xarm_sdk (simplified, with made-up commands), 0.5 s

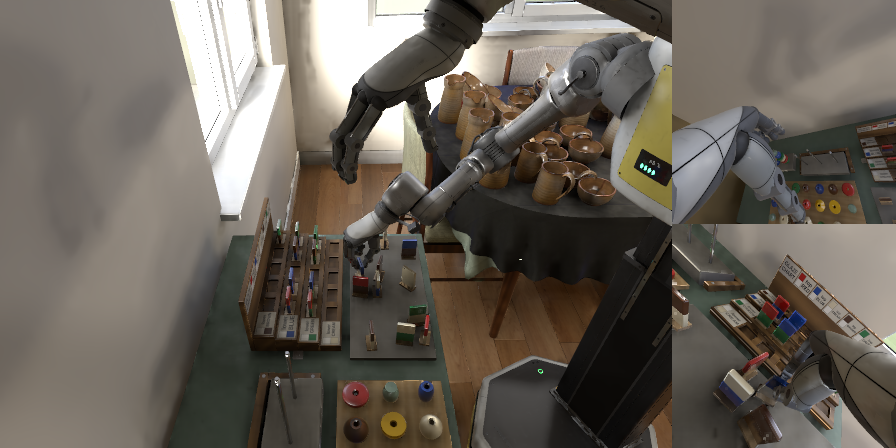R 525 -405 67, 4 -1 -100, 98 -22 4, 0, tips 17 40 134, 18 59 135, 7 47 76, -11 43 68. L 648 -89 598, 0 0 -100, -100 0 0, 104, tips 9 10 133, 25 -112 135, 6 -113 135, -11 -113 131. Base. Camera 898 336 888, -30 -71 -64, -91 41 -3
right.set_servo_cartesian([525.3, -404.9, 67.4, 177.7, 0.0, 77.4])
right.set_gripper_position(0)
right.move_thumb(16.8, 39.7, 133.6)
right.move_index(17.6, 59.0, 135.0)
right.move_middle(7.2, 46.8, 76.2)
right.move_ring(-10.7, 43.4, 67.6)
left.set_servo_cartesian([648.0, -88.9, 598.3, 179.9, 0.1, -90.0])
left.set_gripper_position(850)
left.move_thumb(8.8, 9.9, 133.1)
left.move_index(24.9, -112.5, 134.8)
left.move_middle(6.5, -112.6, 135.3)
left.move_ring(-11.4, -113.3, 131.3)
base.move(0.0, 0.0, 0.0)

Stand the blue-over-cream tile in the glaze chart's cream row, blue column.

right.set_servo_cartesian([543.6, -400.2, 137.5, 177.8, 0.0, 74.1])
right.set_gripper_position(5)
right.move_thumb(17.5, 52.8, 129.1)
right.move_index(19.6, 45.9, 130.0)
right.move_middle(7.2, 46.9, 70.5)
right.move_ring(-10.6, 44.7, 61.5)
left.set_servo_cartesian([647.5, -88.8, 598.7, 179.8, 0.1, -90.0])
base.move(0.1, -0.1, 0.0)
